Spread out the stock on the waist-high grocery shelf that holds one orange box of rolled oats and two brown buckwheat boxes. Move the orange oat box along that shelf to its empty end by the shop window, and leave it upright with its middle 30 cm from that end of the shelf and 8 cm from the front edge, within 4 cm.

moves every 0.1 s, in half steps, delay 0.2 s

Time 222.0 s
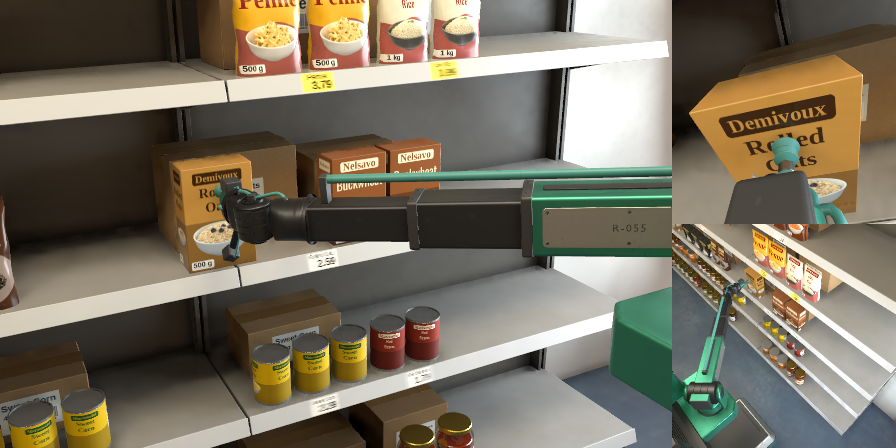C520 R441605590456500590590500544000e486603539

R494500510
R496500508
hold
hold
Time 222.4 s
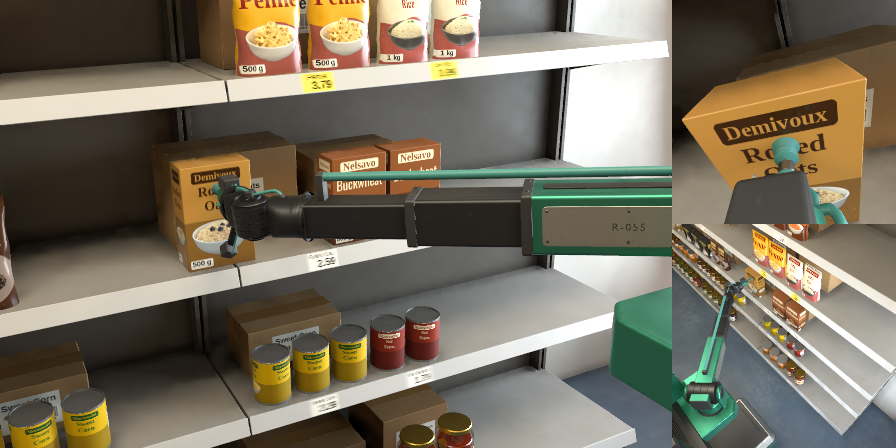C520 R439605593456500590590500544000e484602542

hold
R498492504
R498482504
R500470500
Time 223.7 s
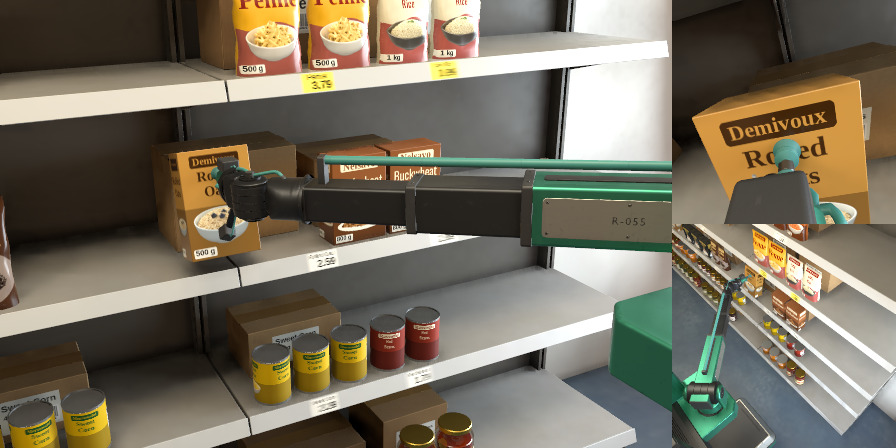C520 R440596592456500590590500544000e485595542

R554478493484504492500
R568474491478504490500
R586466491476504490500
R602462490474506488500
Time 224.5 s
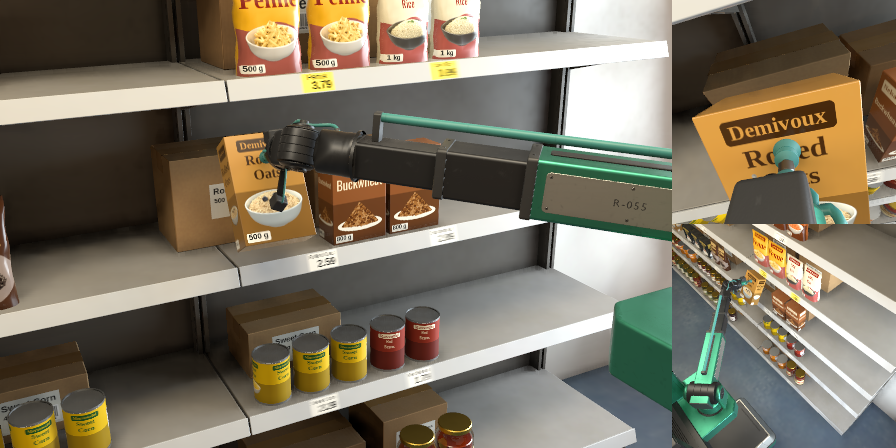C520 R469586589463534587592499539000e513570539

R606476516478502490500
R606482528478500492500
R607488538478498492500
R603490542480496492500
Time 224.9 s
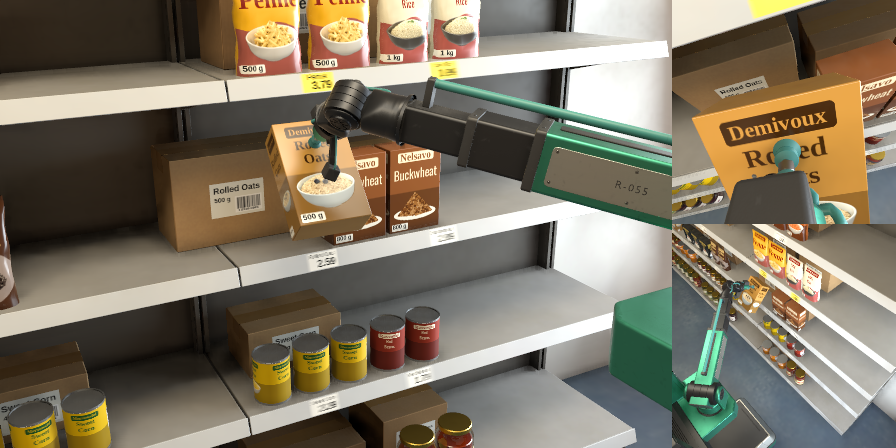C520 R489581590468551580593499537000e527561542

R603492546484496494500
R601494546486496496500
R601494546488496494500
R599496547490496494500
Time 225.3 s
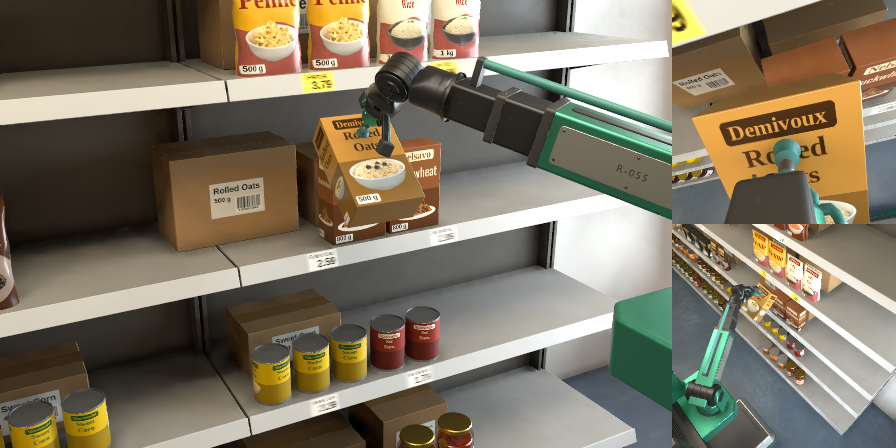C520 R512579599469564570592500540000e548555553

R603496548492496496500
R601496548494496496500
R603496548498494498500
R601496550500494498500
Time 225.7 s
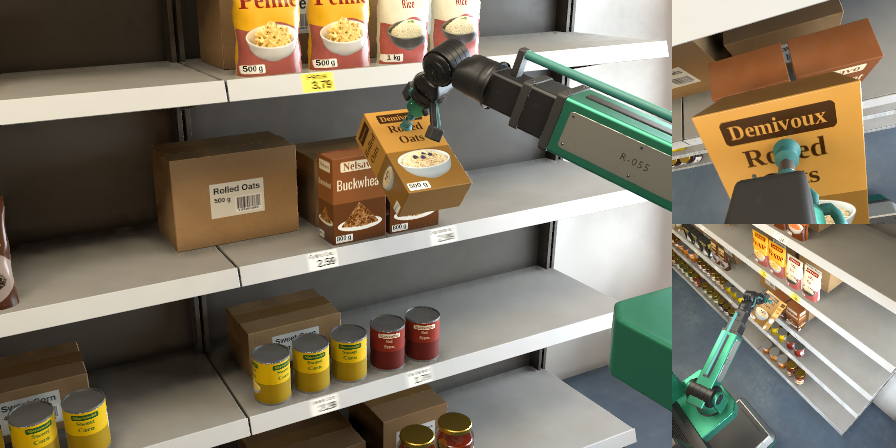C520 R534579610469571564590500544000e567552563

R601498548500494500500
R599500551502494502500
R597500551506496504500
R597502551508496506500
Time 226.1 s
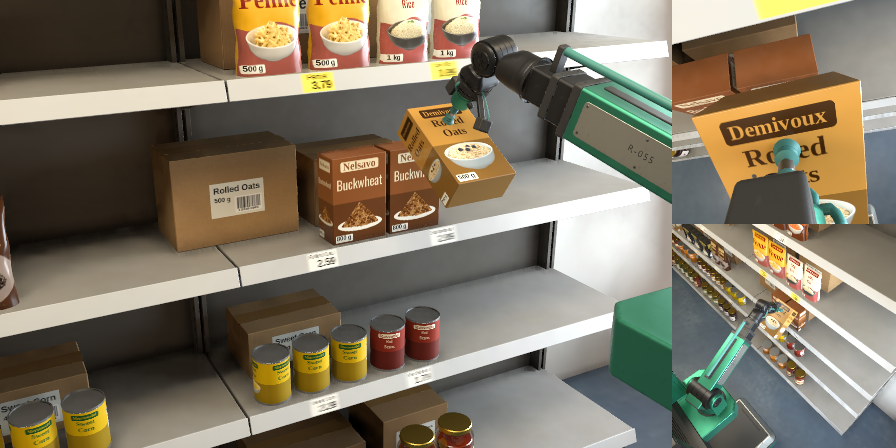C520 R556579621467572561588500548000e586552572

R595506555512496508500
R593508559514496510500
R591514567518498510500
R583516573522502512500
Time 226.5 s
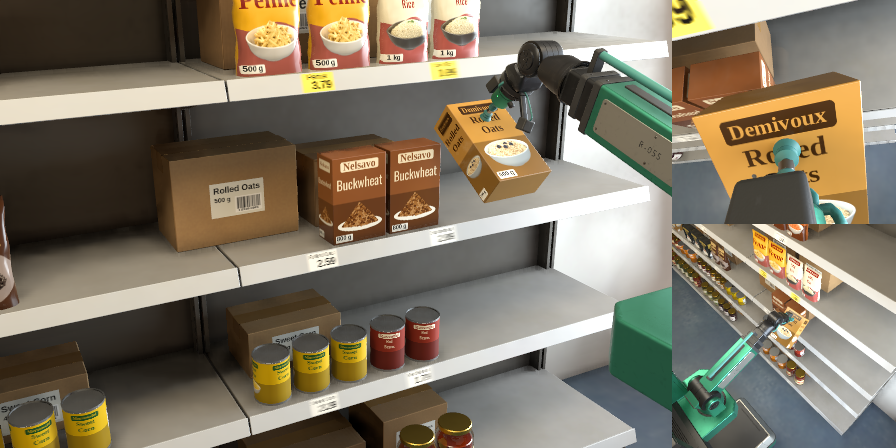C520 R577580632461566564586501552000e606556580

R573518579524504514500
R565520585526504516500
R559520591528504516500
R555520591530504516500
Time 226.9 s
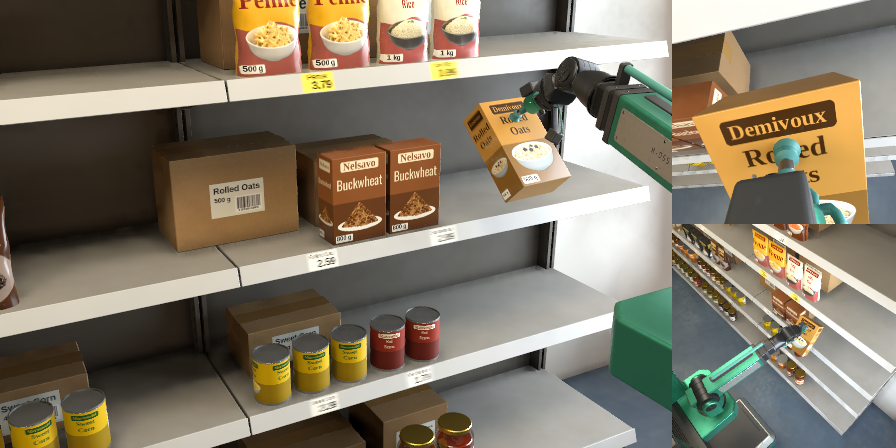C520 R595584648455551573585500552000e623565589

R555520595530506516500
R553520595528506516500
R551518595524506514500
R549518593522506514500
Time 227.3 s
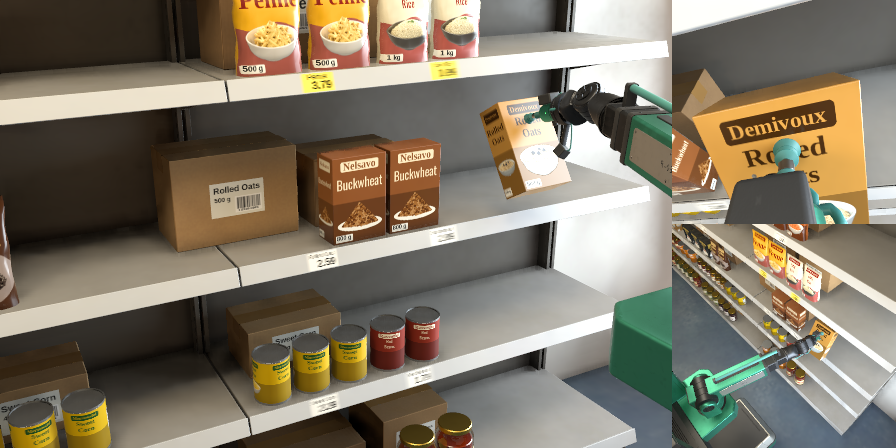C520 R608589668453528584587499549000e634577603

R543518581520504512500
R535522569518504510500
R527524552514504508500
R519522536510502506500
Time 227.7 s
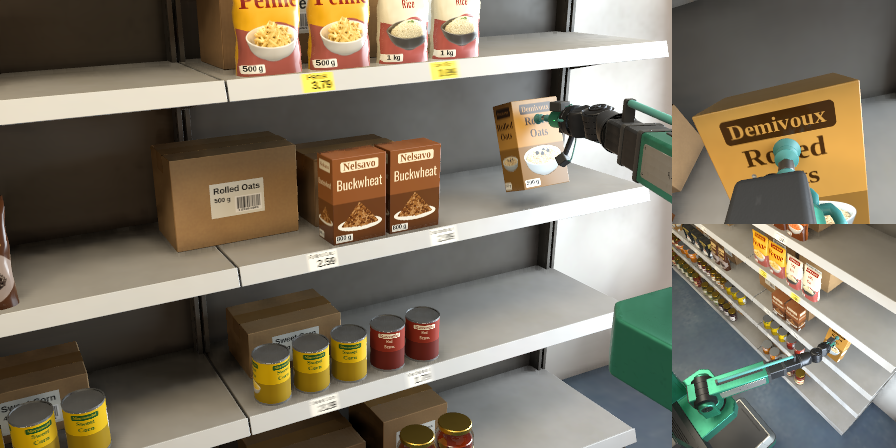C520 R618593688454509589589500546000e642589620

R510524518
R504522502
R504518488502500500500
R508510480
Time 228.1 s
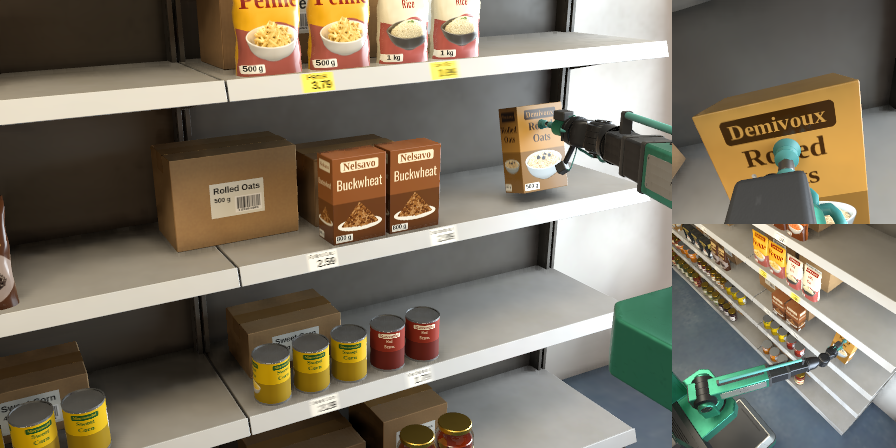C520 R623600697456500590590500544000e645598628

R514508474
R514512470
R514512474
R510510478
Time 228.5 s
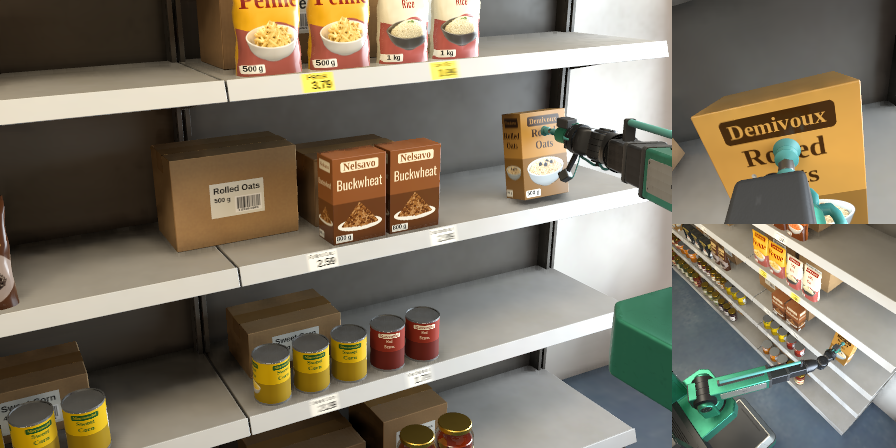C520 R624602693456499590590500544000e646600625

R506508486
R504506492
R502502496
hold
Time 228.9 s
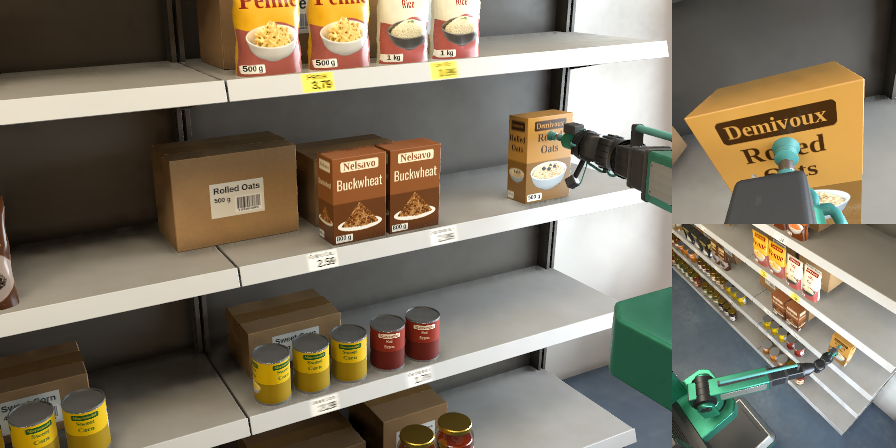C520 R627604688456499590590500544000e648602620

hold
R500502500498500500530
hold
hold
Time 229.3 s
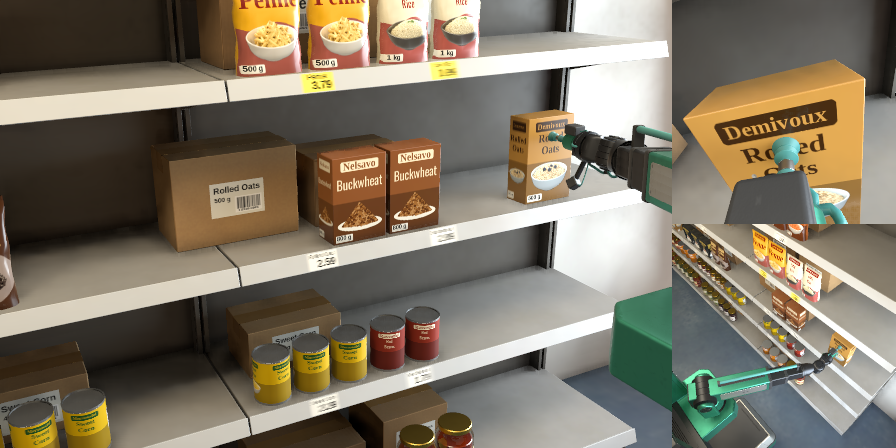C520 R627605688456499590590500544000e648602620

R498500502
hold
hold
R500500500
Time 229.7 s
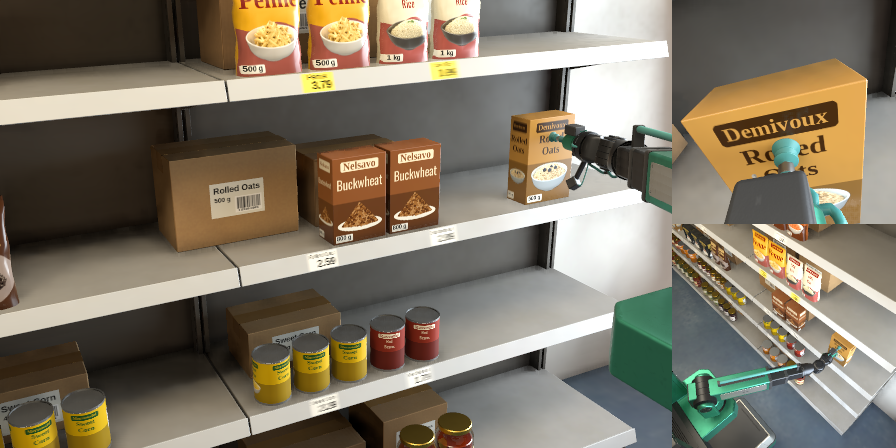C520 R627605688456500590590500544040e648602619

R506498492494500496500
R510496482486498492500
R514494472480498490500
R515494466474498488500
R519494462472498486500
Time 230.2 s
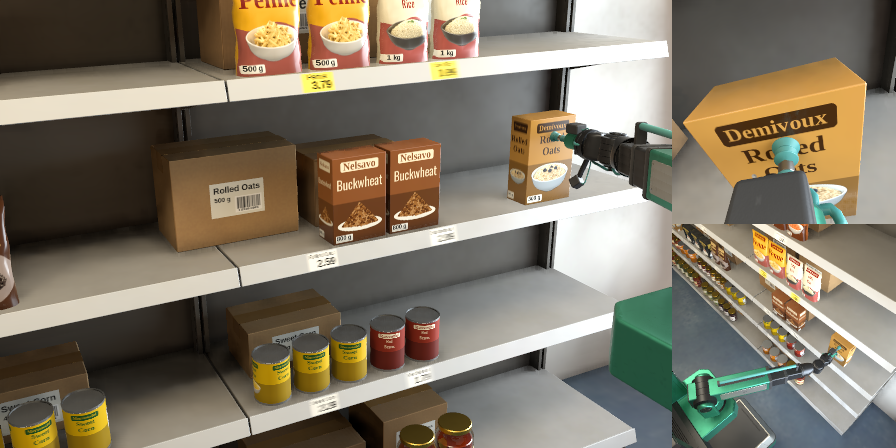C520 R628604686455506589589500545040e649599618

R521494460470500484500
R521494456466500485500
R523492454466500483500
R523492456466502483500
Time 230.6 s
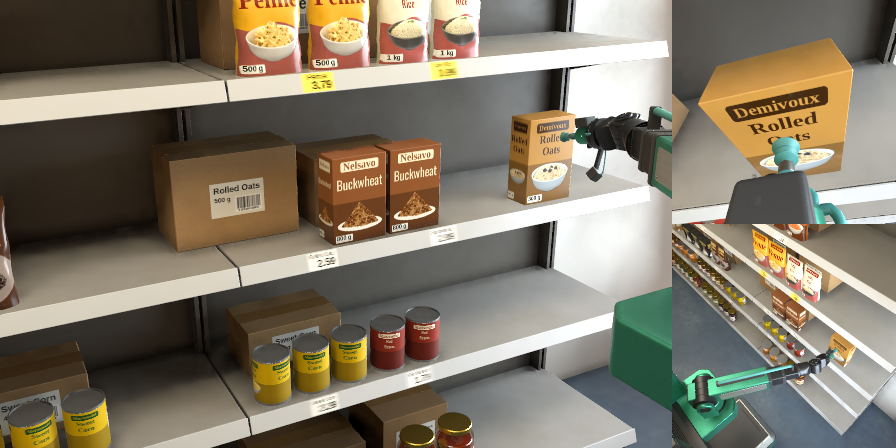C520 R632603678456528585589500546040e652589612

R521492458466502483500
R519494462468502482500
R517494466472502484500
R514494472476500488500
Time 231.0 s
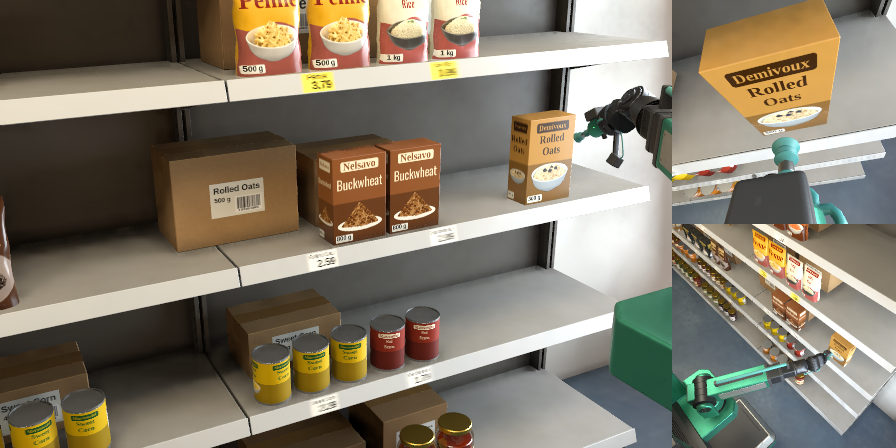C520 R637601668462554575589500545040e654577607

R510494478480500490500
R506496488
R502500496496500498500
hold
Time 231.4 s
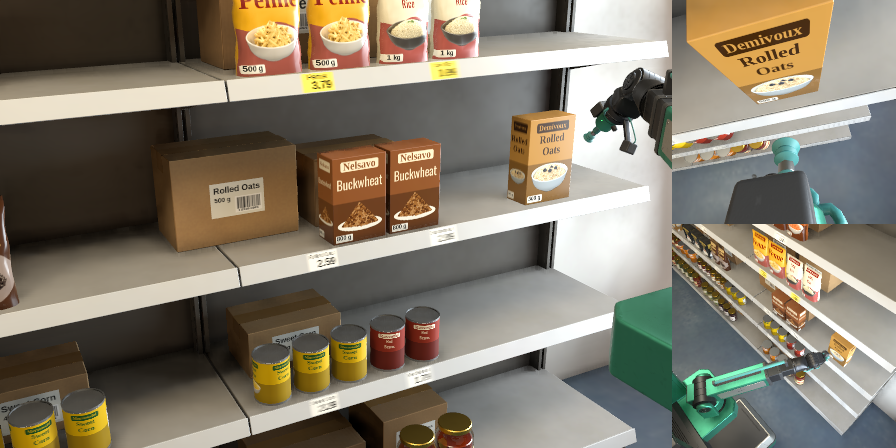C520 R640600661469571563590500544040e654569606

hold
hold
hold
hold
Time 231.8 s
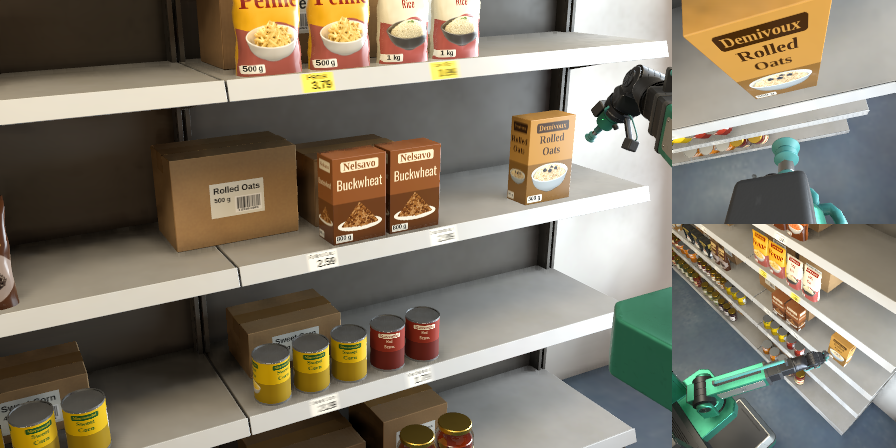C520 R641600661469572562590500544040e654569606

hold
hold
hold
hold
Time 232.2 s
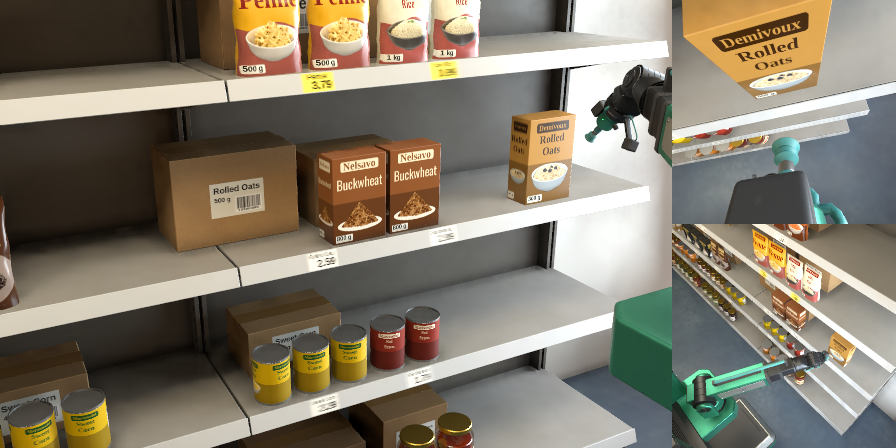C520 R640600661469572562590500544040e654569606

hold
hold
hold
hold
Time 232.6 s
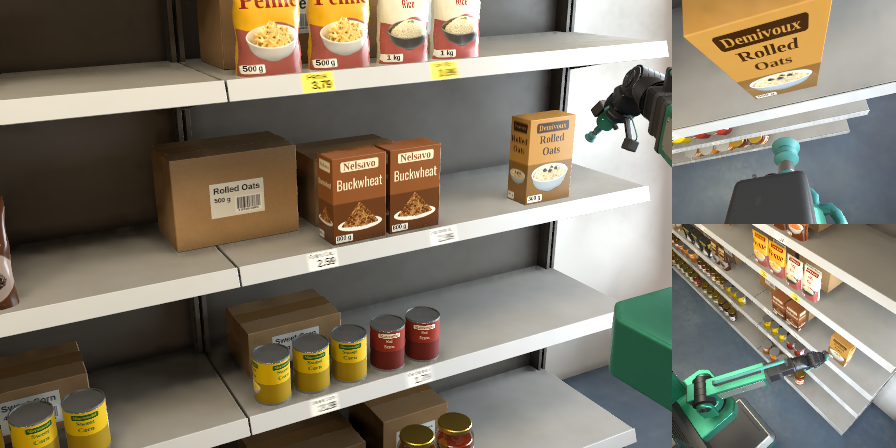C520 R640600661469572562590500544040e654569606

done
